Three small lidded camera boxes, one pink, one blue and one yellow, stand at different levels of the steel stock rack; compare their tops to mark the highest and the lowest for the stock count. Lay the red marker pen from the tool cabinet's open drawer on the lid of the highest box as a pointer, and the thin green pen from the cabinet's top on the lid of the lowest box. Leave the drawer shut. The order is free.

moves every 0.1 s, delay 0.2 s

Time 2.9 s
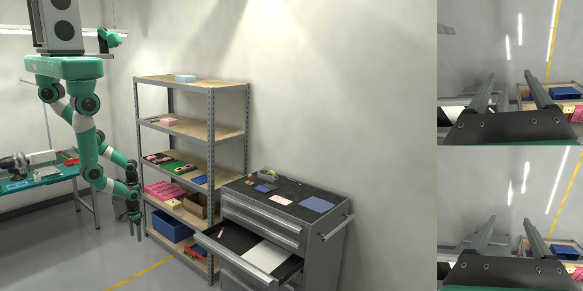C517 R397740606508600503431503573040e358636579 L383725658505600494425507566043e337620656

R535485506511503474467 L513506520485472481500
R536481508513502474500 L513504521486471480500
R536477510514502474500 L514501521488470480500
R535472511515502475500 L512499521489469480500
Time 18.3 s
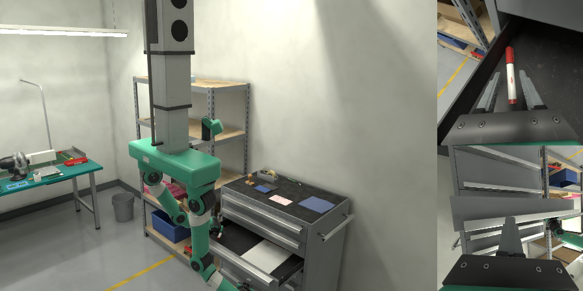C517 R541787585526534590407484533000e481736557 L506799709519572567596500472036e445728644

hold
hold
hold
hold
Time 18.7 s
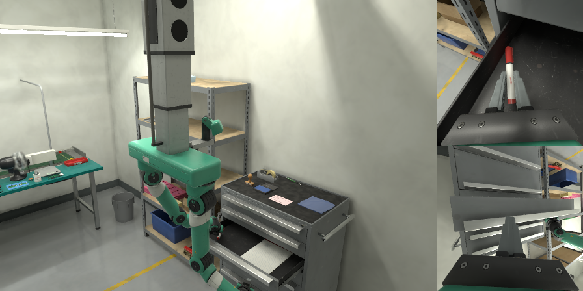C517 R541787585526534590407484533000e481736557 L506799709519572567596500472015e445728644

L500493500
L500485499500500501500
L503469494502502502500
L504457489503502504500
R500500499 L500447487501499505500
L490445491497492506500
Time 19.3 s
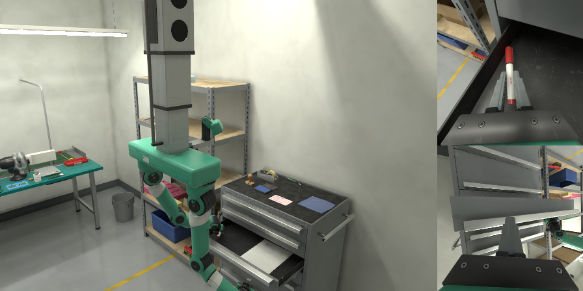C517 R540787585526534590407484533000e481736557 L506792708519571567596502471015e442729642

L476449504492482506500
R500500501 L464454520490474505500
R503499503499500500500 L458452535493473503500
R505499506498500501500 L458446543498477502500
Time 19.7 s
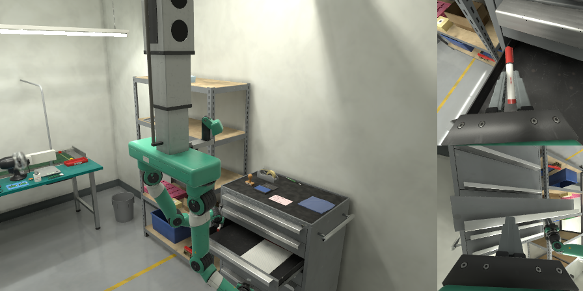C517 R540787585526534590407484533000e481736556 L503778706510575566598506480015e443729642

R510499510497500501500 L462435543505486502500
R513500513497500501500 L466427538510494503500
R516500516497500501500 L468420528514501503500
R518500517497500501500 L468418519516504503500
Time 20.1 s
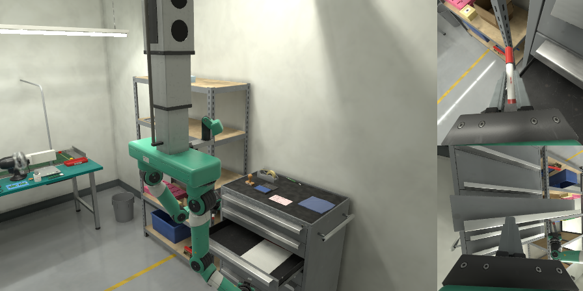C517 R542786587526536590407484533000e481736556 L491761718494576564600507501015e445726648

R519500519496500501500 L465418509517505503500
R521500520496500501500 L460421501517503502500
R526500525495500501500 L454425495515500499500
R531500529495500501500 L449430492513497496500
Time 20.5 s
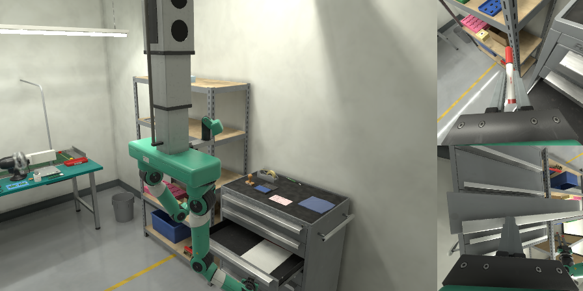C517 R548786593525540588407484534000e482736556 L480734724496563577600509498015e442728648

R535500534493500501500 L445440490510493492500
R539500537493501502500 L446451490507490490500
R542500541492501502500 L453465492504489488500
R544499544492501502500 L464477495501490489500
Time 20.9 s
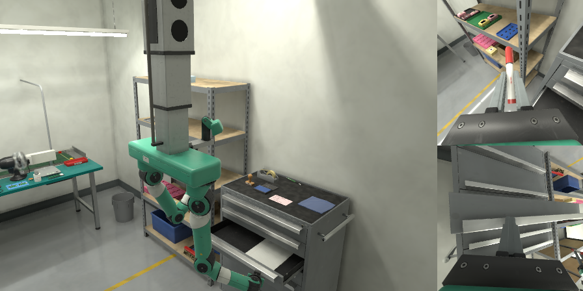C517 R558787602524546585407484534000e488735555 L464714721497554584600503502015e440729648

R544499544492500502500 L477487497500492492500
R543499543492500502500
R541499541493500502500
R538499538493500501500
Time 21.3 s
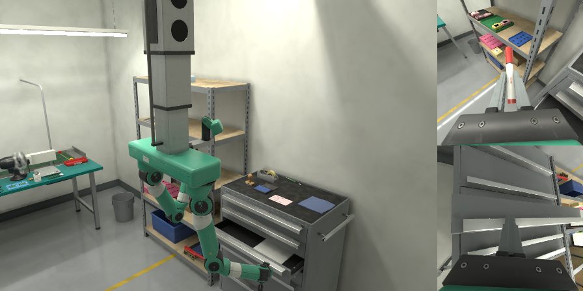C517 R570787613523553581408485536000e501733558 L455709719495554584599493510015e440728650

R533499533494500501500
R529499529494500501500
R525499525495500501500
R522499522496500501500 L500500501
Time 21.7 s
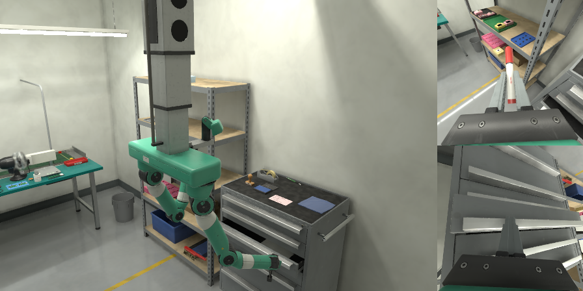C517 R582787625522560577408486537000e514728563 L455708719494554584599493512015e440728650

R518499519497500500500 L500500501
R515499515498501500500
R511499511498500500500
R508499508
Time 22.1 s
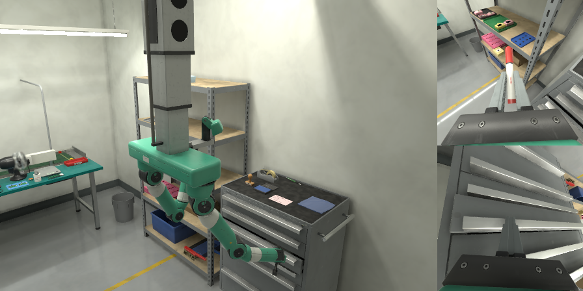C517 R588787631521564574408486538000e523723568 L455708719494554584599493512015e440728650

R505499505499500500500
R502500502
hold
hold
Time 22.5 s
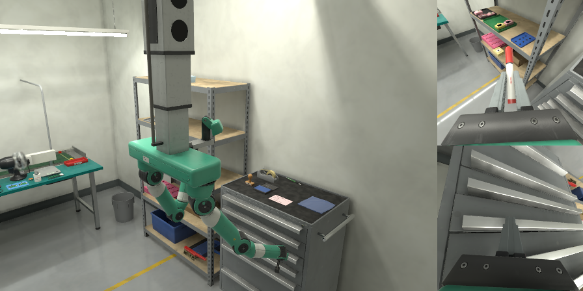C517 R590786633521565573408487538000e526720570 L455708719494554584599493512015e440728650

hold
R496500496
R492499492
R486493486500497501500
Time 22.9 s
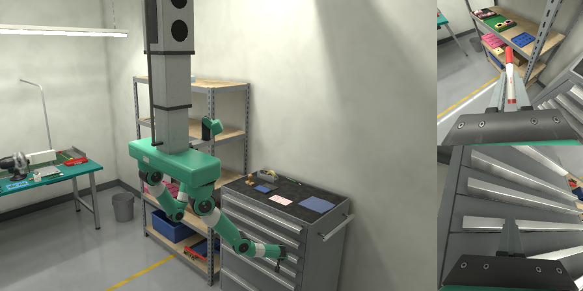C517 R590786633521565573408487538000e525721570 L455708719494554584599493512015e440728650

R482485482500492503500
R482470483500486505500
R484456486499481507522
R488440492499477508500
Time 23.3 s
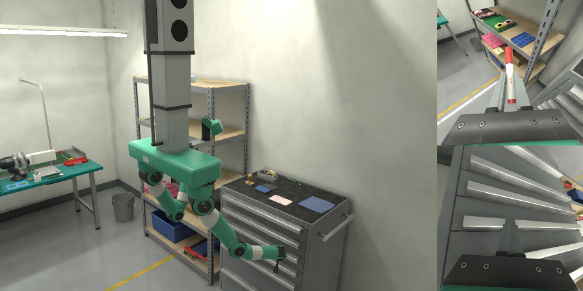C517 R585782628513565575406484530000e521724566 L455708719494554584599493512015e440728650

R490428496500475507500
R490420499503475505500
R490415502506475502500
R489413505511476497500
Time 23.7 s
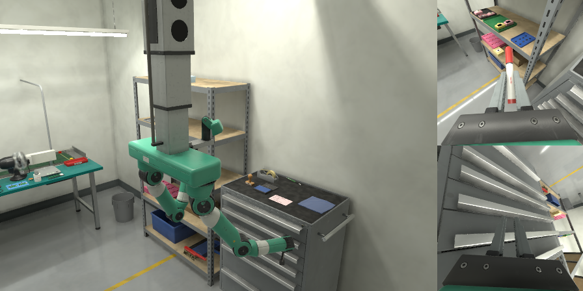C517 R582761627491565575403478507022e528719566 L455708719494554584599492512015e440728650

R489412509514478493500
R491412513515480490500
R493414516514483488500
R498421519510486489500
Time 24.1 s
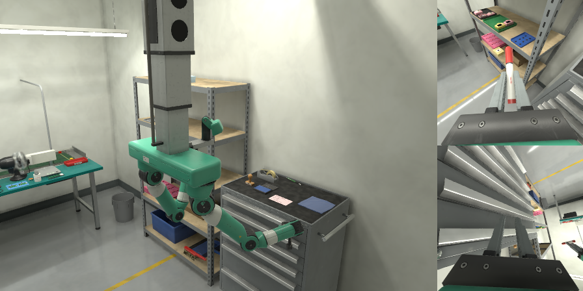C517 R579734629478557579402486483022e535713567 L455708719494554584599493512015e440728650

R502430520505490491500
R504444518502493493500
R505458515499496495500
R503475509
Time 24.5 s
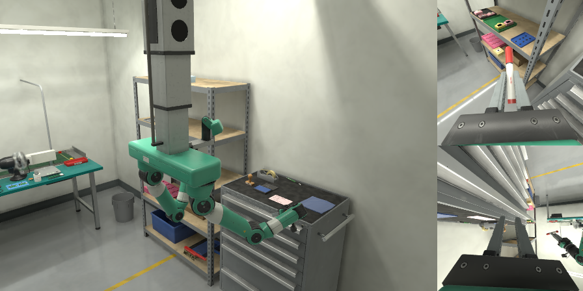C517 R579714635475555580404497472022e542704570 L455708719494554584599493512015e440728650

R501487505
hold
hold
hold
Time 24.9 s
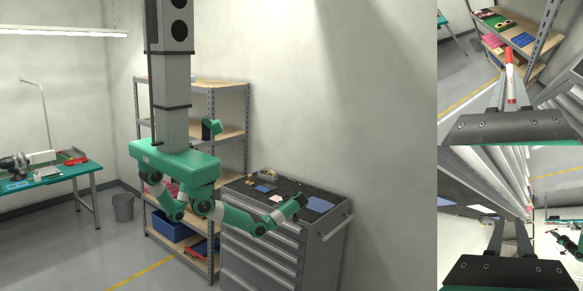C517 R580709636475556579404498471022e544700572 L455708719494554584599493512015e440728650

hold
B502500502
B509497507
B519494516
B531490525
B541488533
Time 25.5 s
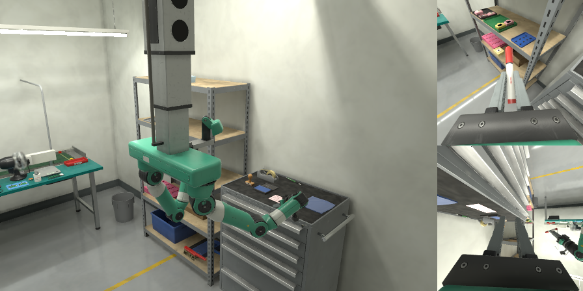C517 R581709640473556579405498469022e548700576 L455708721492554584599493514015e442728652

B551485539
B558483545
B564482550
B568481554
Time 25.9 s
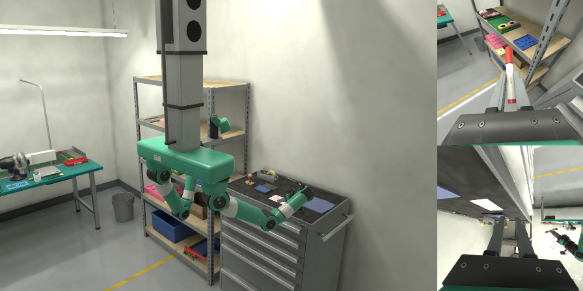C517 R592709659467556576408498461022e567700595 L458708728485554583597493522015e453728660

R500500501 B570481556
B571480556
B569481555
B566481553
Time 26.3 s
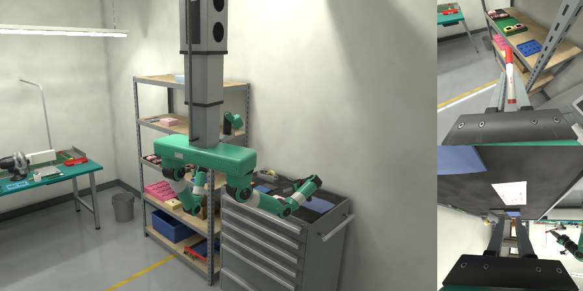C517 R606709698454556569416498446022e590700627 L463708744471554579592492538015e468728674

B561483549
B555484544
B548486538
B538488531
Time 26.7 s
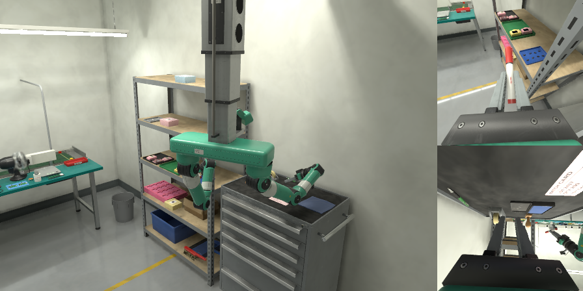C517 R613709732445556562424498435022e607700659 L465708757461554574586492551015e479728688

B528492522
B517495513
hold
hold
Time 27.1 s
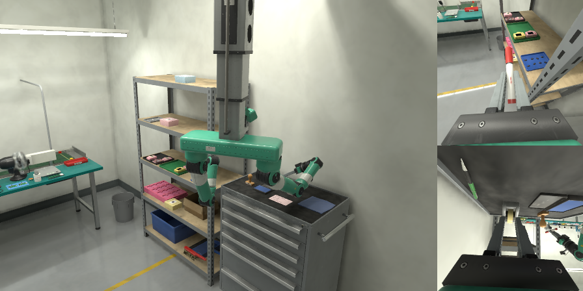C517 R615709748441556559429498430022e613700676 L465708764456554572582492556015e484728696

hold
hold
hold
hold
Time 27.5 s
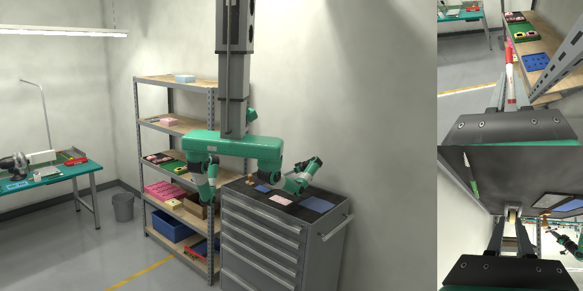C517 R615709749441556558429498430022e613700676 L465708764455554571582493557015e484728696

hold
R511506504499503499500
R523512508499507498500
R538520513498512497500
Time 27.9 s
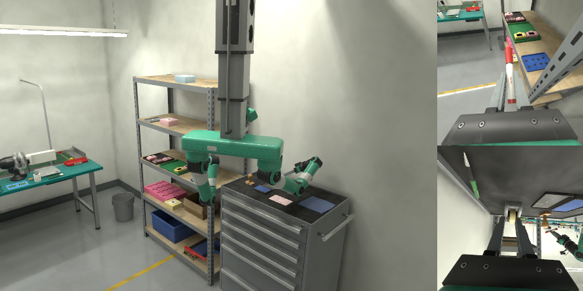C517 R616710749442556559428498430022e613700676 L465708764455554571582493557015e484728696

R547525515497515497500
R546525516497515496500
R540521514497513496500
R528514510498510496500
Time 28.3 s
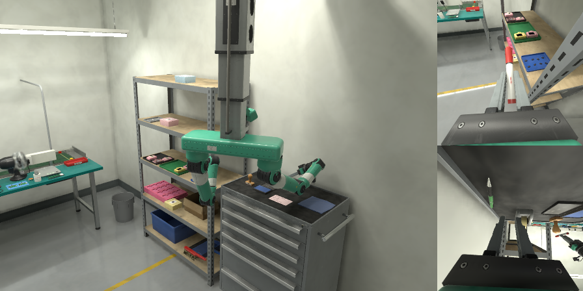C517 R629717754452559565419499441022e616697675 L465708764456554571582492557015e484728696

R518508507
hold
hold
hold
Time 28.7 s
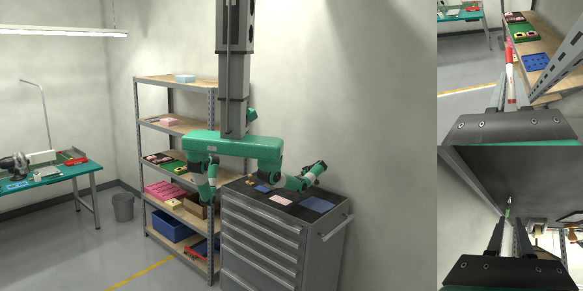C517 R635719756458561567415500447022e617694676 L465708764455554571582493557015e484728696

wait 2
R501504501500501500500
R502508501499502500500
R502512502499503500500
R502514502499503500500
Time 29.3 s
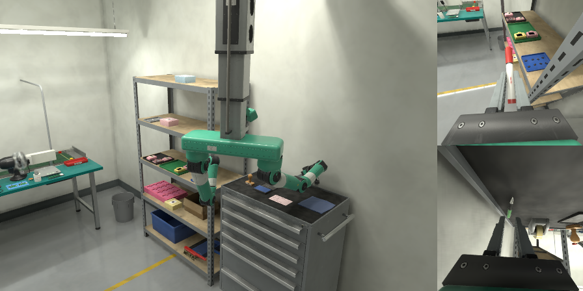C517 R635720756459562567415500447022e617694676 L465708764455554571582493557015e484728696

R501513502
R501511501
R500508501
hold
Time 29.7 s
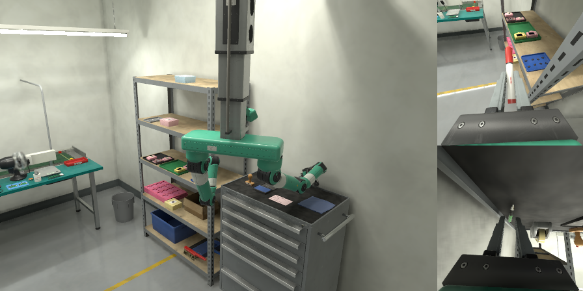C517 R635724757460562568414500450022e617696676 L465708764455554571582493557015e484728696

R500503500
hold
R500501500500501500478
hold
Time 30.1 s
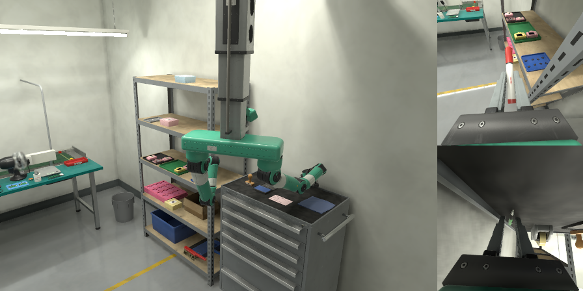C517 R635725757460562568414500450022e616696676 L465708764455554571582493557015e484728696

R500500500
hold
hold
hold
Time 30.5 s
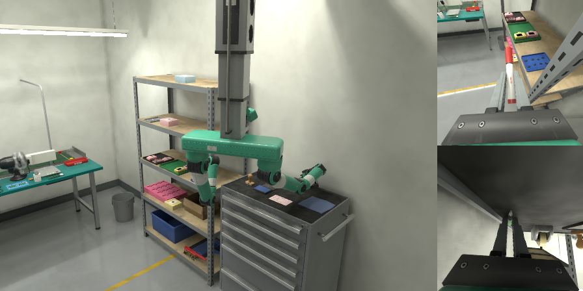C517 R635725757461562568413500450009e616697675 L465708764455554571582493557015e484728696

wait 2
R500491500
R500481498501499500500
R496466491504495497500
R493456481508491494500
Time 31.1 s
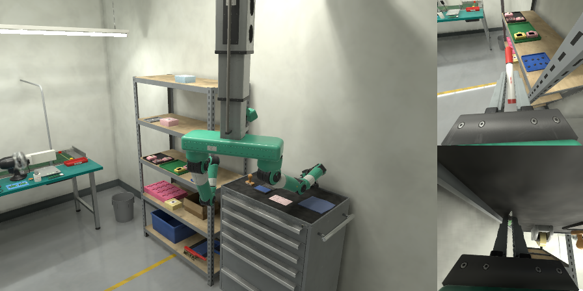C517 R635724757461562568413500450009e616696675 L465708764455554571582493557015e484728696

R493450469511489491500
R495448459513490490500
R499443453515493491500
R502438450518495491500
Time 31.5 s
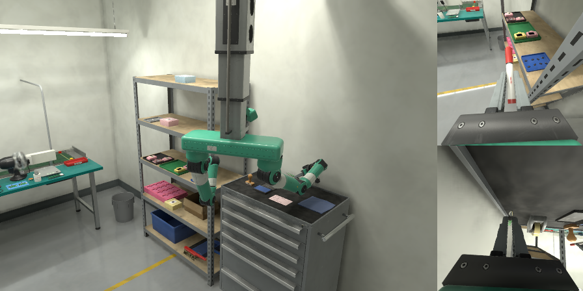C517 R634710749460559570418512444009e617699672 L465708764455554571582493557015e484728696

R501434448519496491500
R498433447520496490500
R492435444519495489500
R487439441518494488500
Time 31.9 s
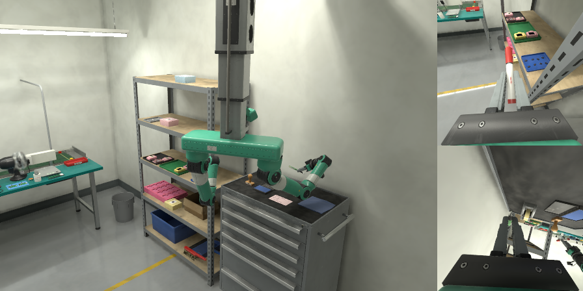C517 R634693736463550578422528444009e621701663 L465708764456554571582493557015e484728696

R480446437516493487500
R474453433514493487500
R468464430511492486500
R462474428508491486500
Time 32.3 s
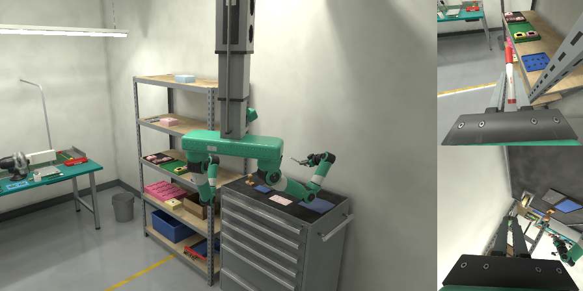C517 R629673716465540585431551448009e627700653 L465708764456554571582492557015e484728696

R458487427504491487500
R456497428500491488500
R458507432496493490500
R461513439494494493500
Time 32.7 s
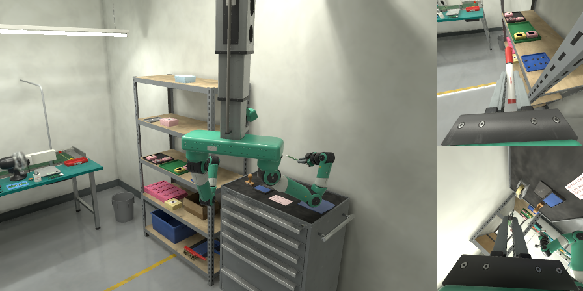C517 R617666694465539585443563447009e630700639 L465708764456554571582493557015e484728696

R469516451493495496500
R476514463494496498500
R485510477495497499500
hold
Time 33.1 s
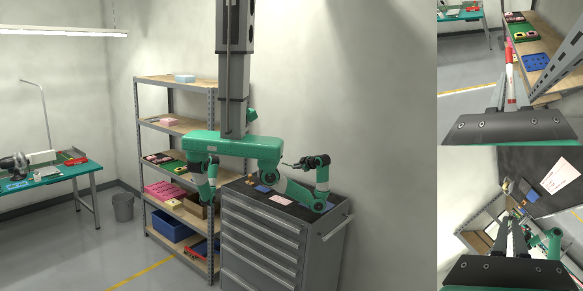C517 R607670677464547581450564441009e630700626 L465708764455554571582493557015e484728696

hold
hold
hold
hold
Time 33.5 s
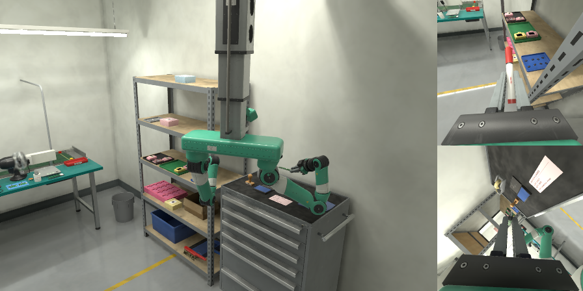C517 R605672674463549579452562438009e630700624 L465708764455554571582493557015e484728696

B500502500
B501506500
B503512500
B505517499
B506522499
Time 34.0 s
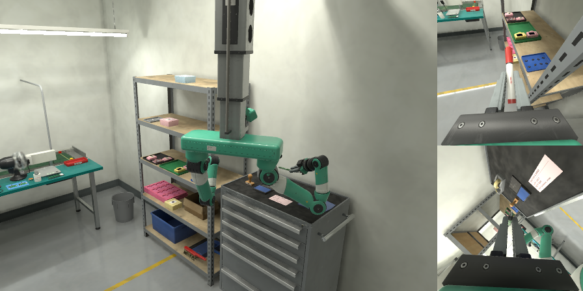C517 R602672676463549579452562438009e628700625 L463708765455554571582493557015e483728697

B507526499
B508531499
B509535499
B511539499
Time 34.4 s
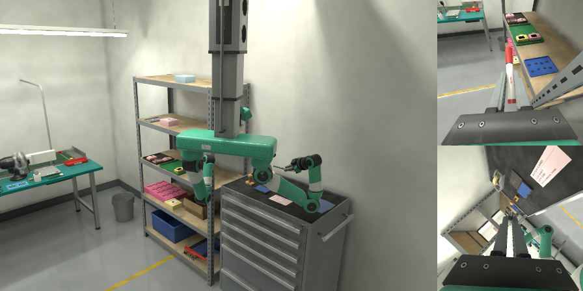C517 R593672682463549579451562439009e620700631 L454708772456554572582493557015e474728703

B512544499
B513548499
B514552499
B515555498
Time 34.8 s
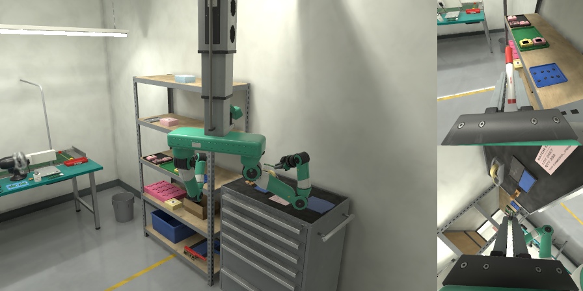C517 R578672692463549579451562439009e605700640 L439708783456554572582493556015e460728713

B516559498
B517562498
B518565499
B518568498
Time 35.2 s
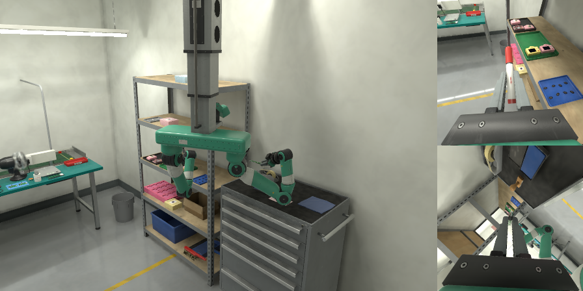C517 R558672706464549579451562439009e585700654 L419708797456554572583493556015e440728727

B519570498
B519572498
B520574498
B520576498
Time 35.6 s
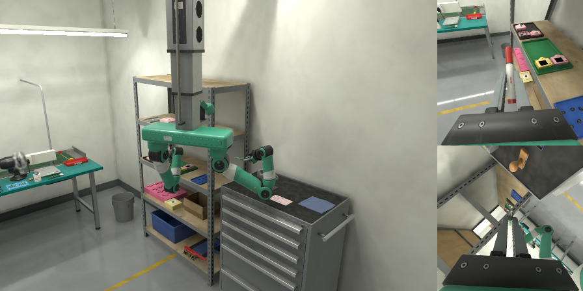C517 R534672722464549579451562439009e562700670 L396708814457554572583493555015e417728744

B521577498
B521578498
B522579498
B522579498
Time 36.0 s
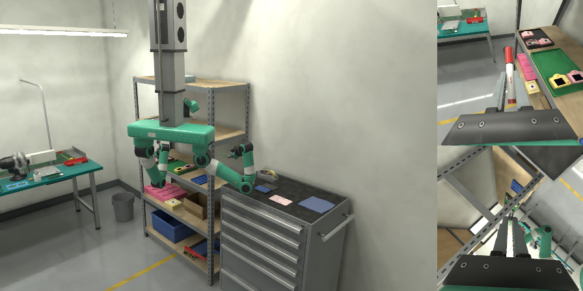C517 R508672741465549580450562440009e536700687 L371708833457554572583493555015e391728762

B522579498
B521579497
B521579497
B521577498
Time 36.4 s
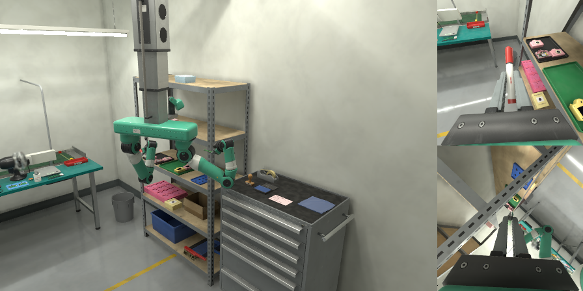C517 R482672759465549580450562440009e509700706 L345708853458554573584493554015e365728782

B521576498
B520574498
B519573498
B519571498
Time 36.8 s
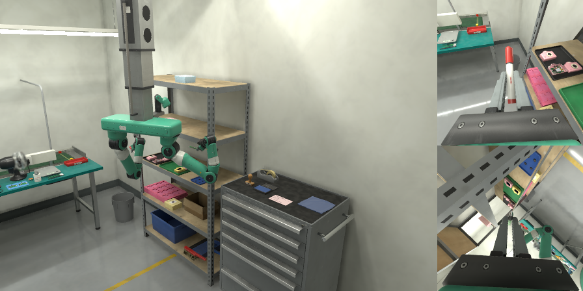C517 R460672775466549580450562440009e483700724 L323708869458554573584493554015e340728801

B519569498
B518566498
B517562499
B516559499
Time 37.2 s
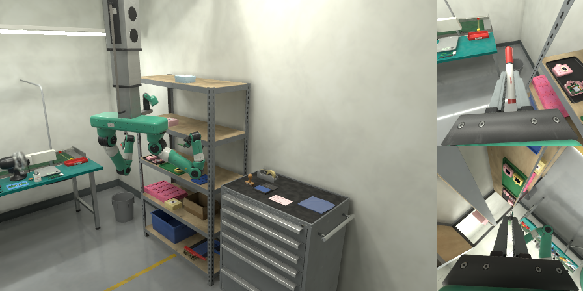C517 R436672792466549580449562440009e460700740 L300708887458554573584493553015e317728818

B515556498
B514553498
B513549498
B512545499
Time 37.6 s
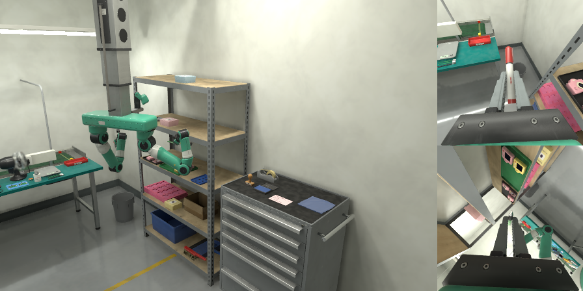C517 R416672807466549580449562441009e441700754 L280708903459554573584493553015e298728832

B511540499
B510536499
B508531499
B507527499
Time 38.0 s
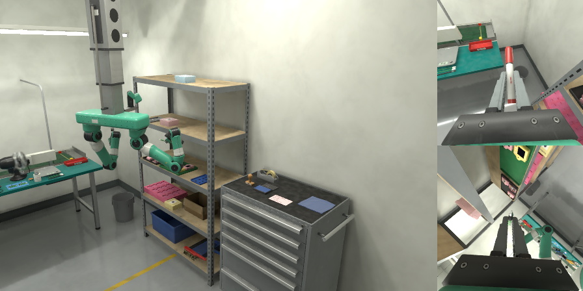C517 R404672816467549581449562441009e427700764 L269708912459554573585493553015e285728843

B506522500
B505518500
B503513500
B502508499
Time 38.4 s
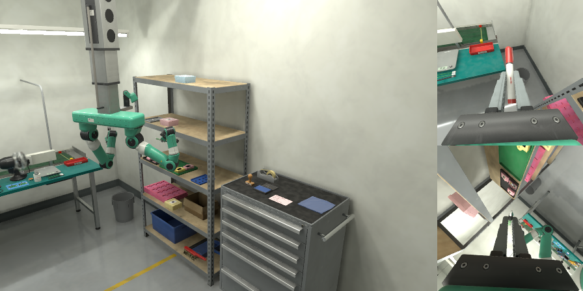C517 R396672822467549581449562441009e419700770 L261708918459554574585493553015e277728849

hold
hold
hold
hold
